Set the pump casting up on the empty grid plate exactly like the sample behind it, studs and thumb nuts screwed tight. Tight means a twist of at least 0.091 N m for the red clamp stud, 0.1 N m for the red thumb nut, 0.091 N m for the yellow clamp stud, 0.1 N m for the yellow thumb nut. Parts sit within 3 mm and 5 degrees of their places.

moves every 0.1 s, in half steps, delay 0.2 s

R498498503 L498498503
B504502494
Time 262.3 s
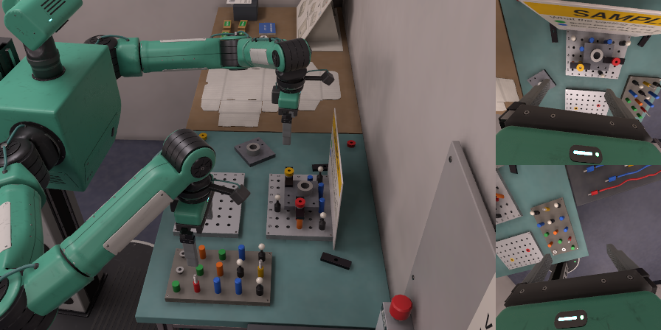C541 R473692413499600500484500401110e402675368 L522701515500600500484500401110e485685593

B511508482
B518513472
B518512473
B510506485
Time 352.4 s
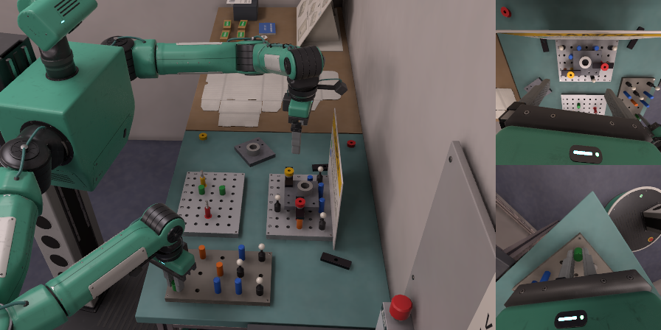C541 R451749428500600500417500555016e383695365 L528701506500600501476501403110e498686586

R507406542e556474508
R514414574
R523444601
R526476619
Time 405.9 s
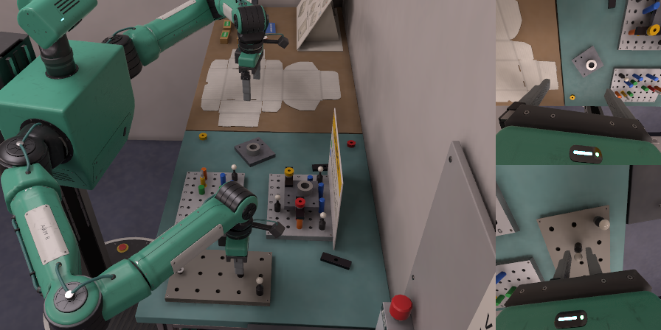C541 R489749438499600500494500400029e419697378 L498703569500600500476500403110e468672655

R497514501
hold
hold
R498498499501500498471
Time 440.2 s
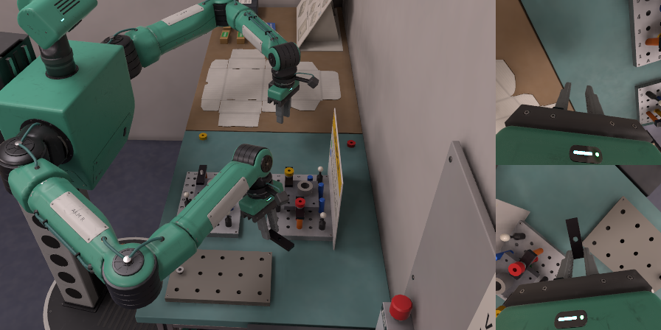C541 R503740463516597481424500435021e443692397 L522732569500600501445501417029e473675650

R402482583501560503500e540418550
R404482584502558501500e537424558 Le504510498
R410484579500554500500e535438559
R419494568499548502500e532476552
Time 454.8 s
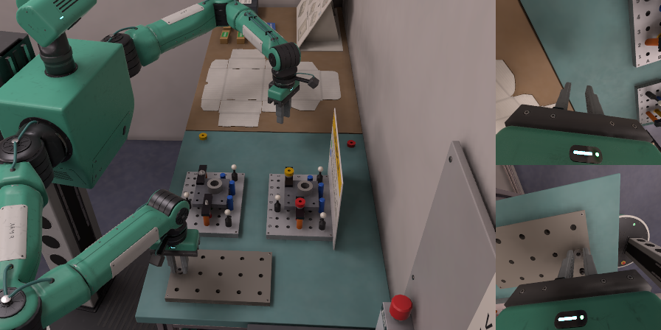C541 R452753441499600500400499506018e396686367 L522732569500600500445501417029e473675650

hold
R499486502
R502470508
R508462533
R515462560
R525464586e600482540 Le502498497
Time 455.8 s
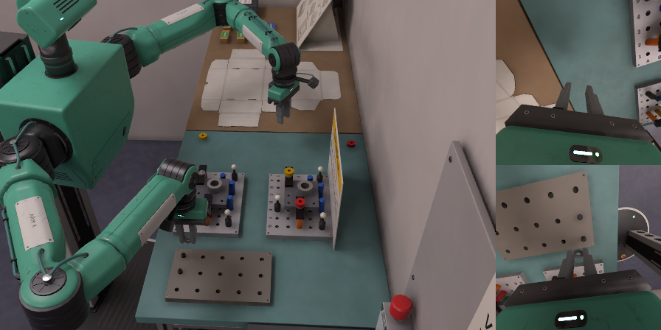C541 R459741462499600500400499506018e424680380 L522732569500600500445501417029e473675650

R525484590
R517496564
R510506537
R503508514
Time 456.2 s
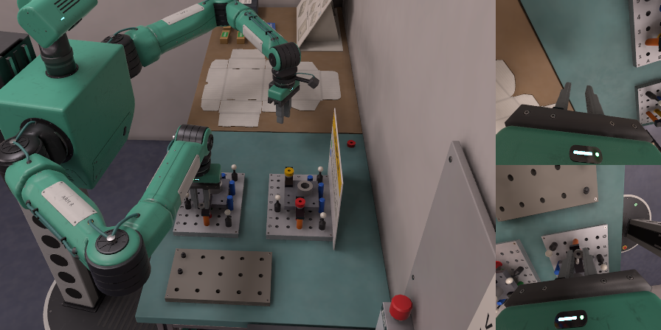C541 R465737484499600499400499506018e442678396 L522732569500600500445500417029e473675650

hold
hold
hold
R497498501
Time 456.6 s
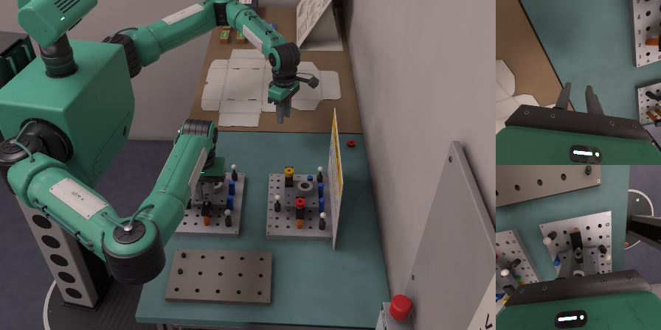C541 R466738488499600500400499506018e444679398 L522732569500600500445500417029e473675650

hold
R498500499
R497504498
R497508498501500498500
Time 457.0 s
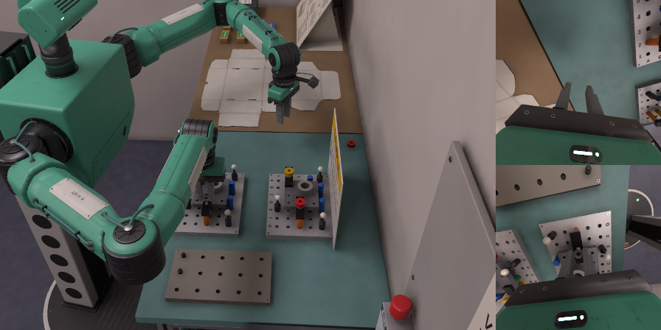C541 R466738488499600500400499506018e444679398 L522732569500600500445500417029e473675650

R498508499
R498508499
R497510501
R497510501
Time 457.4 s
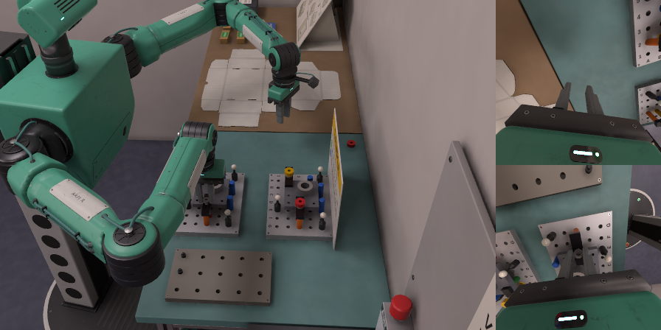C541 R466740488500600500400500506018e444680397 L522732569500600500445500417029e473675650

R497508501
hold
hold
hold
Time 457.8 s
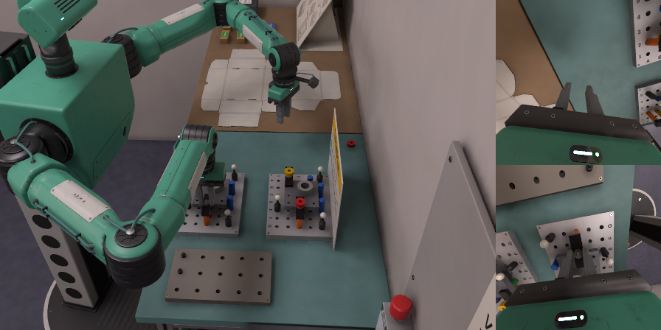C541 R466742488500600500400500506018e444681398 L522732569500600500445500417029e473675650

R498500499500500500510
R498500499500500500508
hold
hold
hold
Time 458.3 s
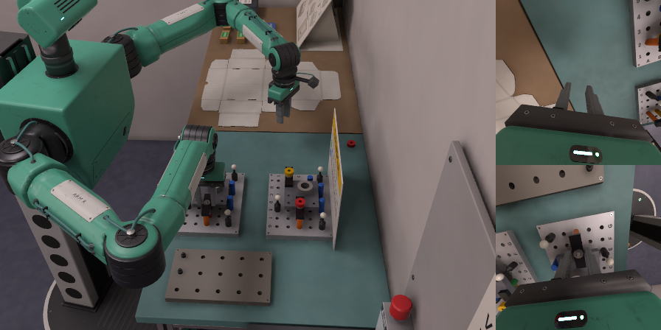C541 R466742488500600500400500506026e444681398 L522732569500600500445500417029e473675650

hold
hold
hold
R497498498
hold
R497498498
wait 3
R498494499 L498492499
R498484499e500484500 L498482499e504490498
R498472499e500470500 L497472498e504478498
R496462500e500462500 L496462500e503462499
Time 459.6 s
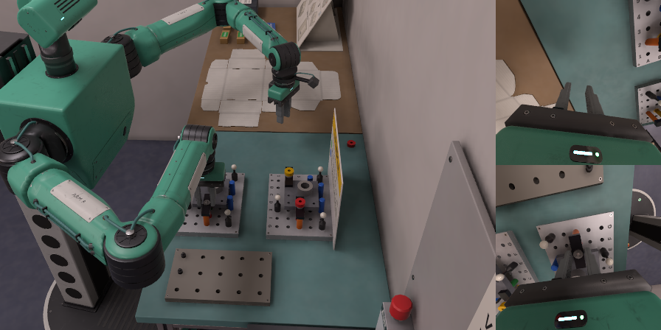C541 R466741487500600500400500506026e444679397 L522731569500600500445500417029e473674650

R496454500e500456500 L496452500e502454497
R498444499e500452500 L498442499e502454497
R498450499e500458500 L498448499e504458498
R498454499e500458500 L498454499e504458498
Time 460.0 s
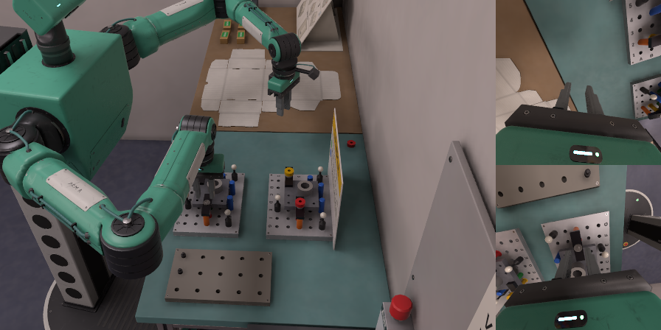C541 R466732488500600500400500506026e444669397 L522722569500600500445500417029e473665650

R498454499e500458500 L498454499e504456498
R498454499e500458500 L498454499e504456498
R497454498e500458500 L497452498e502458497
R496462500e500464500 L497460498e504464498
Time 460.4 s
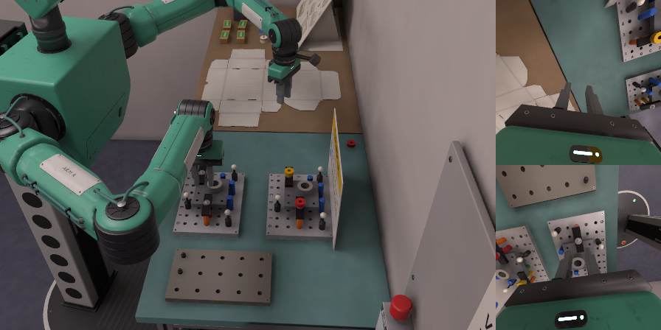C541 R466721488500600500400500506026e444660397 L522711569500600500445500417029e473655650

R497464501e500466500 L497464498e504464498
R498460499e500460500 L498460499e504458498
R498454499e500458500 L497454501e503456499
R497454498e500458500 L496452500e502458497
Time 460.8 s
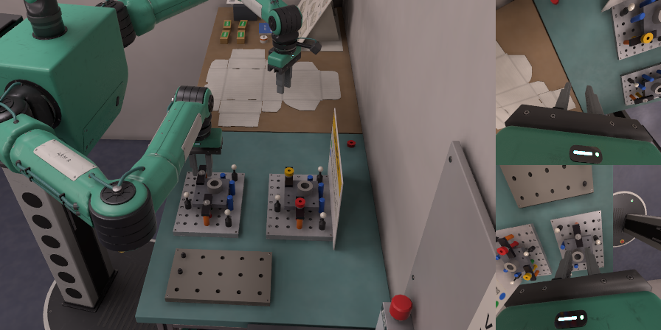C541 R466713488500600500400500506026e444651397 L522702569500600500445500417029e473646650

R496460500e500464500 L497460498e504462498
R498464499e500464500 L498464499e505464496
R498468499e500464500 L498466499e505462496
R498478499e503476499 L498476499e502470497
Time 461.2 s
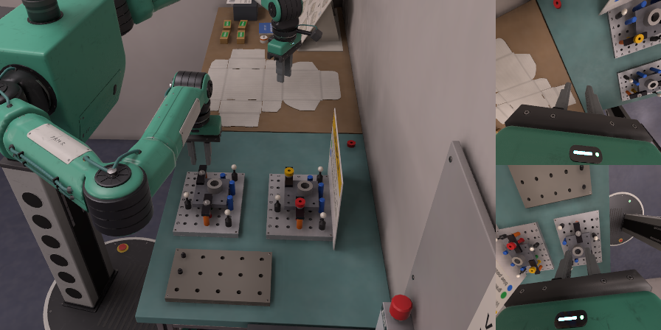C541 R466703488500600500400500506026e444641397 L522693569500600500445500417029e473637650

Le502488497
Re501500498 Le502502497
hold
hold
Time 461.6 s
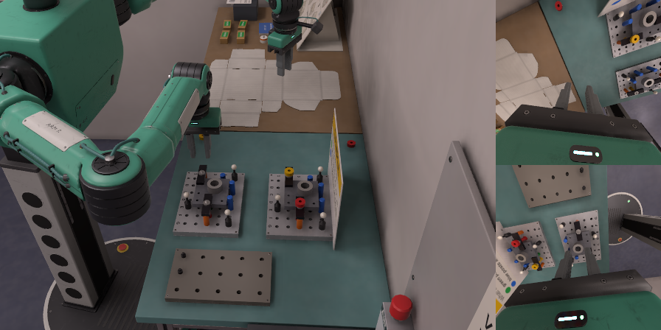C541 R466700488500600500400500506026e444638397 L522690569500600500445500417029e473633650

R496498500 L496496500
R495496497 L494496499500500500513
R496496484500494500500 L484508500
R495496466500488500500 L470522503
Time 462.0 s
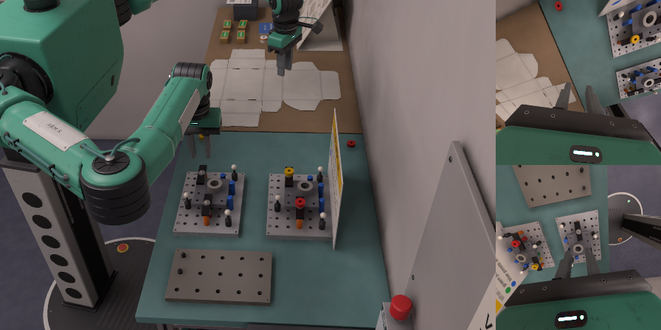C541 R466700488500600500400500506026e443638397 L522690569500600500445500417029e473633650

R492496439500472500500 L446540507
R491494415500454500500 L422558509
R488492397500440500500 L408570512
R489492388500432500500e403498429 L403576513
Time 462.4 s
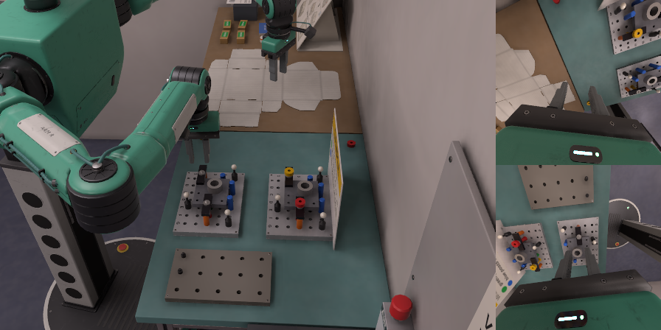C541 R465699478500600500401500490026e433638387 L513697571500600500445500417042e469637655

R489494383500430500500e399498439 L401578512
R491496384500432500500e400498449 L401580512
R492500394498436499500 L402580515
R493502407498444499500 L404578516
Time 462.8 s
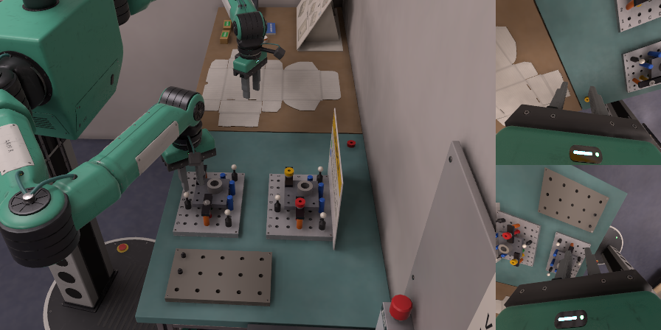C541 R463698452500600501418500442026e410638373 L492715574501600500445501417042e462643662

R495508436497462501500 L404578516
R496514465497482501500 L405580515e485532510
R498510485 L412576514e492530502
R499502495500498500500 L424570513e495530501
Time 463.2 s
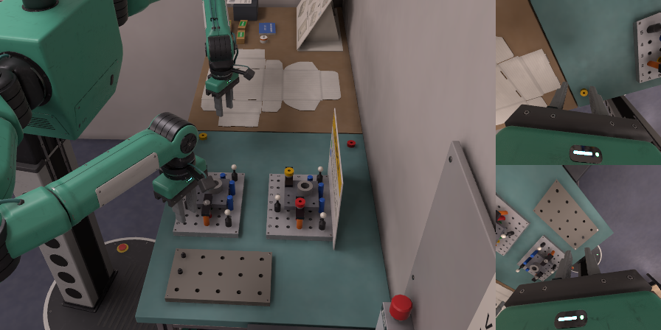C541 R462700435500600500444500417026e398639368 L470733577501600501445501417042e457651665

L445556509
L469538505
L487520502
hold
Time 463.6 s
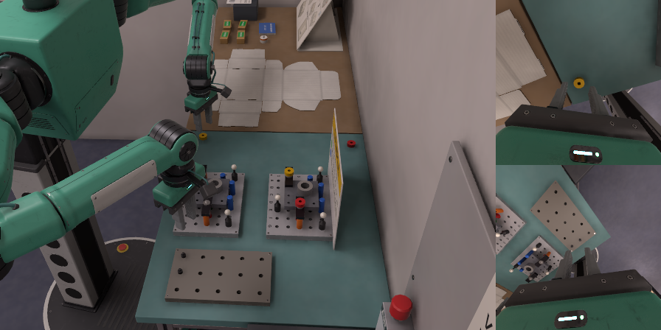C541 R462701433500600500445500417026e397640367 L456748579501600501444501417042e456657665

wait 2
L497498501
R499498502
R498498503
L499500502
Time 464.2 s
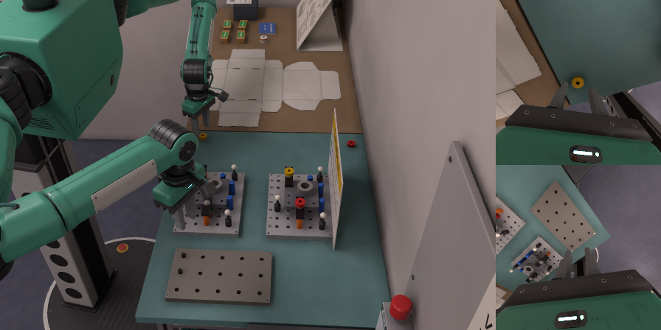C541 R462701433500600500445500417026e397640368 L456750579501600501444501417042e456657665

hold
hold
hold
L500514500
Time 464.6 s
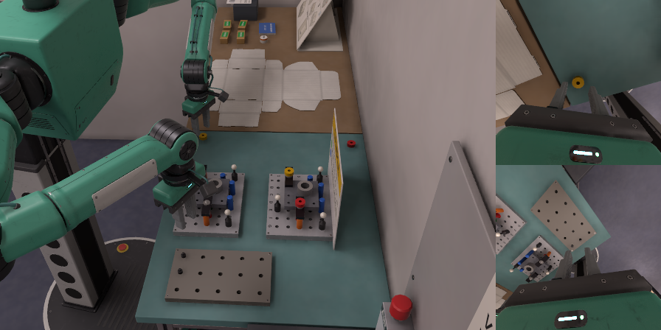C541 R462701434500600500445500417026e397640368 L456750579500600501444501417042e456657665

L500530500
L500532500
L497524501
L497514501
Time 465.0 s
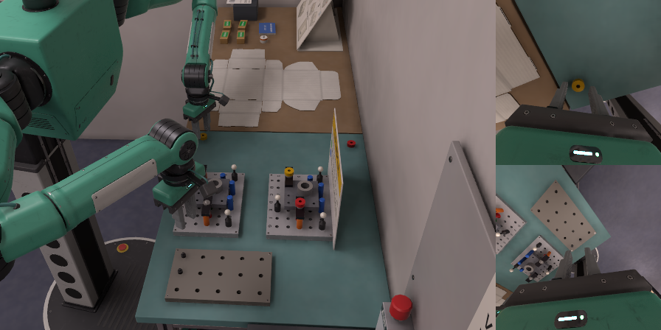C541 R462701434500600500445500417026e397640368 L456755579500600501444501417042e457660663

hold
hold
L498498499501500498460
L500500500501500498460
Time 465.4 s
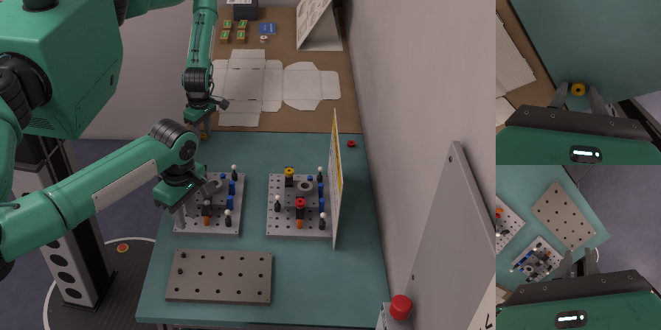C541 R462701434500600500445500417026e397640368 L456757579500600501444501417042e457661663

L499500502500500500471
hold
hold
hold
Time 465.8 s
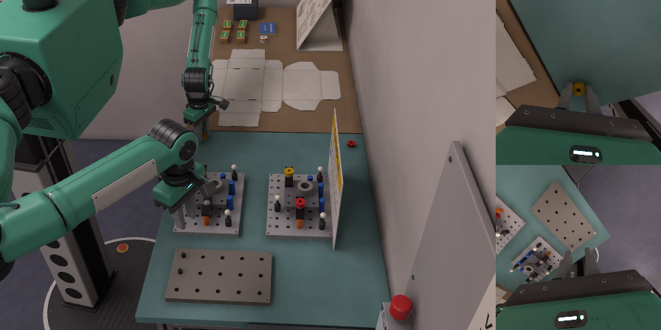C541 R462701434500600500445500417026e397640368 L456757579501600501444501417025e457661663

L498486496
L498472487500496500500
L501464463500476500500
L502460436500454500500e550516453
L504460409500438500500e571526426
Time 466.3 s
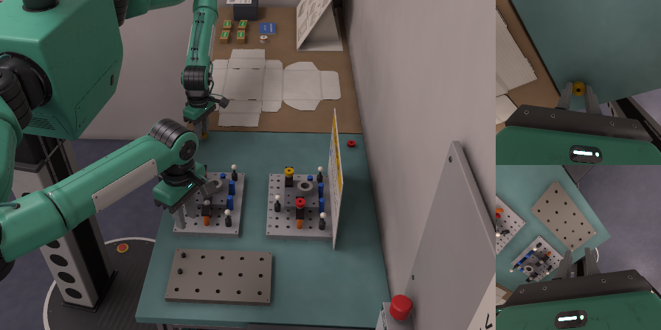C541 R462701434500600500445500417026e397640368 L456753577501600501448501415025e459661661

L507460392500428500500e576538406
L509462386500422500500e571542395
L506462387500422500500e562542390
L506462387498422499500e552538387
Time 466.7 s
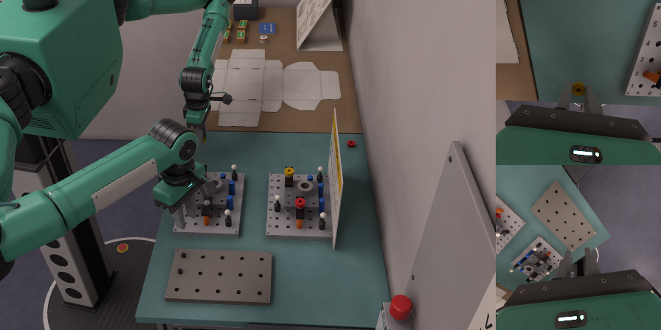C541 R462701434499600500445500417026e397640368 L458744556500600501495501400025e475669642

L506464387498422499500
L506470394498428499500
R499498502 L505478407500438500500
L503492437500460500500
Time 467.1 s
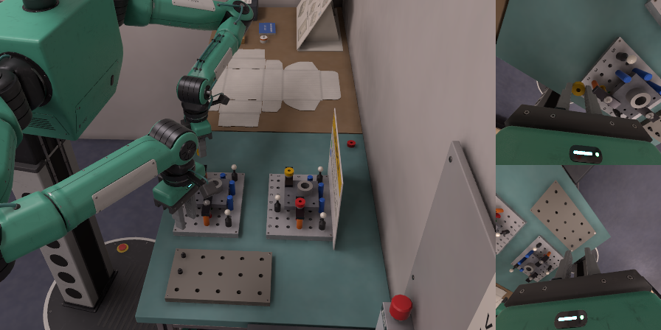C541 R462701434500600500445500417026e397640368 L460736530500600501552501415025e485677617

L501506463498480499500
L499506486498492499500
hold
hold
